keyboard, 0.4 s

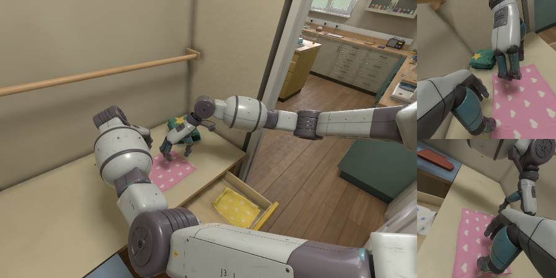R -61 641 686, 3 100 2, -93 4 -36, 57, tips 21 20 153, 30 97 154, 6 97 154. L -222 638 674, -1 100 -4, -33 -4 -94, 56, tips 21 -20 153, 30 -96 154, 6 -96 154. Base. Camera 1526, 7 61 79, 99 -12 0

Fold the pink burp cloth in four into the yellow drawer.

R> a2 f5 s38 q13 j1 x1 L> d27 f4 w8 i1 e13 l1 x1
